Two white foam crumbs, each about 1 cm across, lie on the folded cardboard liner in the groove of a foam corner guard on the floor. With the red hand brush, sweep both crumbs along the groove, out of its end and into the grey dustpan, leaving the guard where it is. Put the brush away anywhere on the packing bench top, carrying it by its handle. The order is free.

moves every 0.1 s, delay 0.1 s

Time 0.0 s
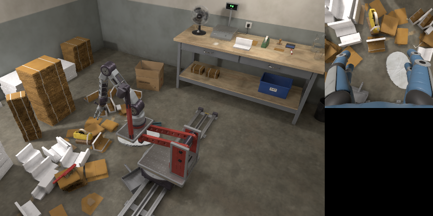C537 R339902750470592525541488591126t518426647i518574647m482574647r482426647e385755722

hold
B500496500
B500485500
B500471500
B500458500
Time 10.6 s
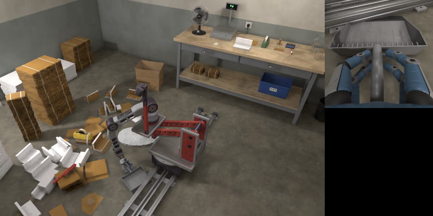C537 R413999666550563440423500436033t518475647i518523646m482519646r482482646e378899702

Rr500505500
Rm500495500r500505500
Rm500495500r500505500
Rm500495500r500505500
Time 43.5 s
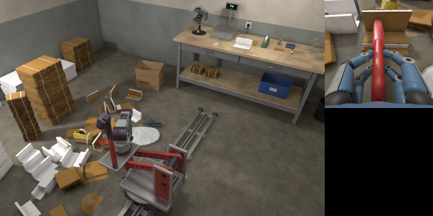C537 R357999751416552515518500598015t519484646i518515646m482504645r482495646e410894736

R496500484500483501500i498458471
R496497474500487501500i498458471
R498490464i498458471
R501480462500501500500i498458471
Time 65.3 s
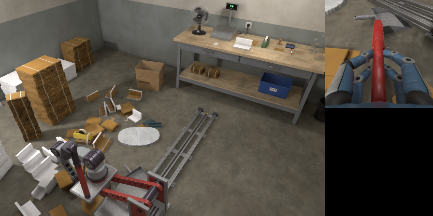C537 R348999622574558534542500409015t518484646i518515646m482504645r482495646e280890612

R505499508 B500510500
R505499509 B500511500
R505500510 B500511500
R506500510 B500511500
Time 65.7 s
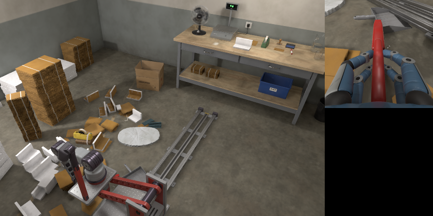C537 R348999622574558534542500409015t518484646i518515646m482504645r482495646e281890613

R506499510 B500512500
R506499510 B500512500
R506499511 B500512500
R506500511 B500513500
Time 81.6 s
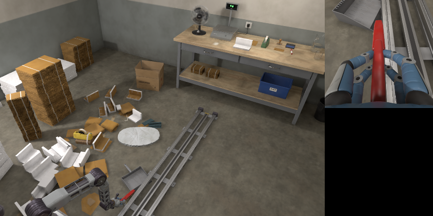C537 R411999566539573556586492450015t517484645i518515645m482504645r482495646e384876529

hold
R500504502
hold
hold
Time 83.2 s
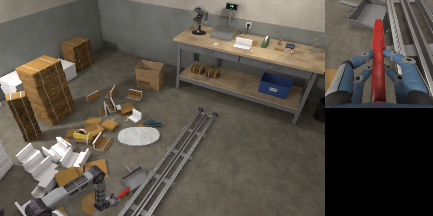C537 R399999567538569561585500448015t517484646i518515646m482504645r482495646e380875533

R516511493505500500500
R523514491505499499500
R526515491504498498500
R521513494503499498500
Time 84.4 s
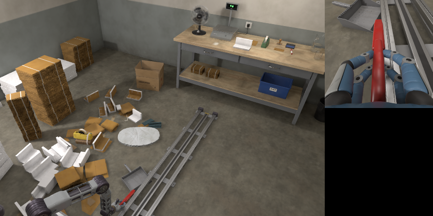C537 R411999562538563568586502450015t517484646i518515646m482504645r482495646e389888521

Ri502458473
R500500500i502458473
R502500502i502458473
R504499504i502458473
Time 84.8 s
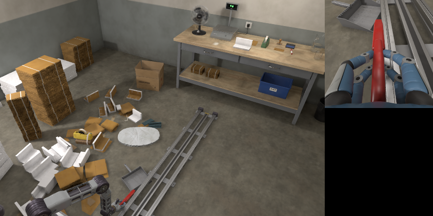C537 R411999563538564567586502450015t517484646i518515646m482504645r482495646e389888521

R505500506i502458473
R505501507500499500500i502458473
R507501510i502458473
R509499514i502458473
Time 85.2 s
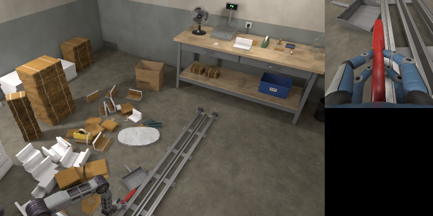C537 R414999566537564567587502450015t517484646i518515646m482504645r482495646e388888521

R510499517i502458473
R511499519i502458473
R513499523i502458473
R515499526i502458473
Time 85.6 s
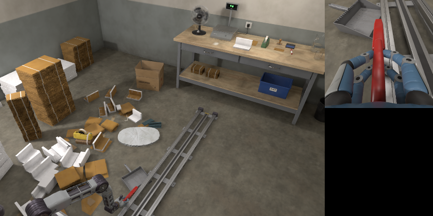C537 R418999573537564567587502450015t518484646i518515646m482504645r482495646e387888523

R517499528i502458473
R517499529i503458473
R517499530i503458473
R518500531i503458473
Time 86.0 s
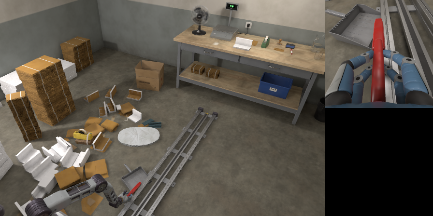C537 R426999586537564568587502450015t518484646i518515646m482504645r482495646e384891525

R518500531i503458473
R518500531i503458473
R517500529i503458473
R516499527i503458473
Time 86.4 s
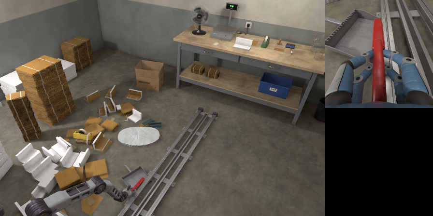C537 R433999600537564568587503450015t518484646i518515646m482504645r482495646e380897526

R514499524i503458473
R512500521i503458473
R510500517i503458473
R506499511i503458473
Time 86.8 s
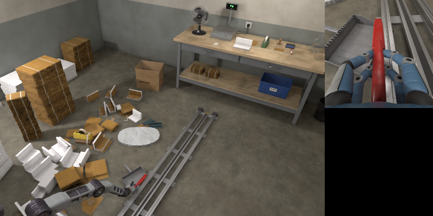C537 R439999610537564568587503450015t518484646i518515646m482504645r482495646e377906526

R500494502500500500500i503458473
R493489496i503458473
R485481497499500500500i503458473
R478477499498500501500i503458473
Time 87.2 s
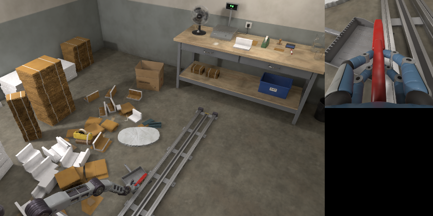C537 R438999610536565567587503450015t517484646i518515646m482504645r482495646e377904527

R475478503i504458473
R474484505499500501500i504458473
R484491503i504458473
R494496501i504458473
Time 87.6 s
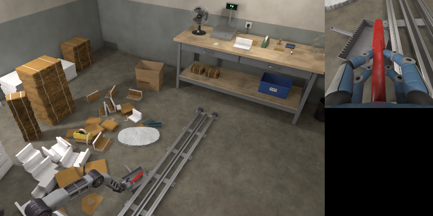C537 R427999612536567565587503450015t517484646i518515646m482504645r482495646e376888534

Ri504458473
Ri504458473
Ri504458473
Ri504458473
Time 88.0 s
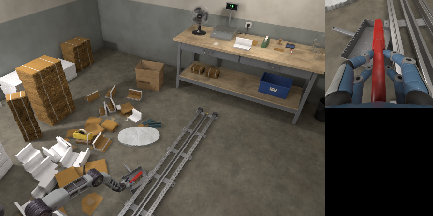C537 R427999611535567565587503450015t517484646i518515646m482504645r482495646e375886535

Ri504458473
R501500500501500499500i504458473
Ri504458472
Ri504458472
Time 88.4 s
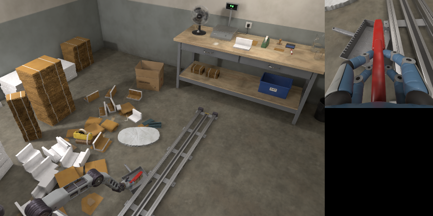C537 R427999611536567565587502450015t517484646i518515646m482504645r482495646e375886535

Ri504458472
Ri504458473
Ri504458472
Rt500529484i504458472
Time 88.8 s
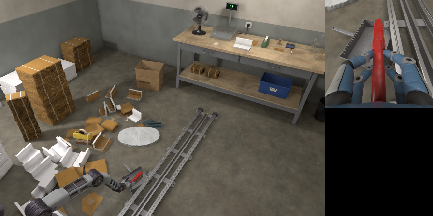C537 R427999611536567565587502450015t517484646i518515646m482504645r482495646e375887535

R499499499i505458472
R496500494i505458472
R491501486i505458472
R485501475i505458472
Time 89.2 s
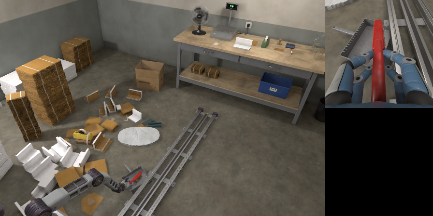C537 R426999610536567565587502450015t517484646i518515646m482504645r482495646e375886535

R481502467i505458472
R478504463i505458472
R477503462i505458472
R478503463i505458472
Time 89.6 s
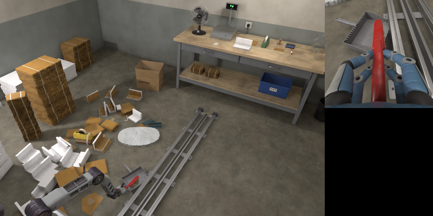C537 R417999595536566566587502450015t517484646i518515646m482504645r482495646e377880534

R481503467i505458472
R486502476i505458472
R491501485i505458472
R496500494i505458472
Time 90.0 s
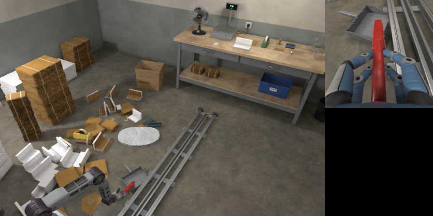C537 R410999582536566566587502450015t517484646i518515646m482504645r482495646e379878533

Ri505458472
Ri505458472
R500500500i505458472
Ri505458472
Ri505458472
R500493501i505458472
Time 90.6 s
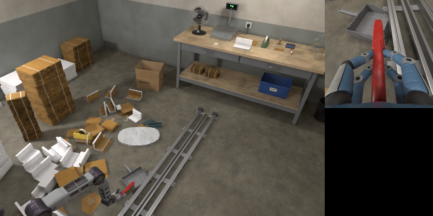C537 R409999581536567565587502450015t517484646i518515646m482504645r482495646e380878533

R500484502i505458472
R500470503500500499500i505458472
R501456504i505458472
R502448506500501498500i505458472
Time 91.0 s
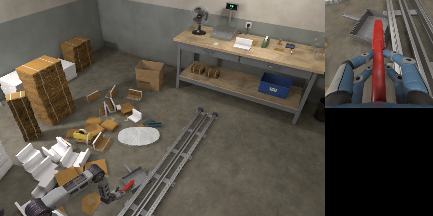C537 R409999582536567565587501450015t517484646i518515646m482504645r482495646e380871533

R502446507500501497500i505458472
R502446507501500497500i505458472
R504446508501501497500i505458472
R504447510502501497500i505458472
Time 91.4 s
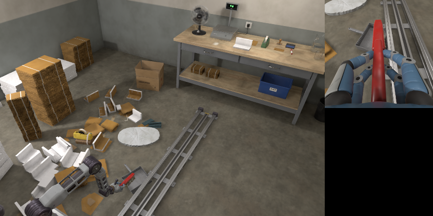C537 R410980585539565565586499449015t517484646i518515646m482504645r482495646e377849534

R505447511502500497500i505458472
R505447509502500497500i505458472
R503446507501501497500i505458472
R502446505500501497500i505458472
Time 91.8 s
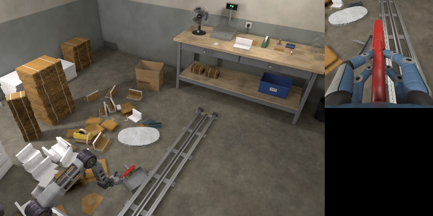C537 R412957589542563566586496449015t517484646i518515646m482504645r482495646e372829531

R501446505500501498500i505458472
R501446507500501498500i505458472
R503446508501501498500i505458472
R504446509502501498500i505458472
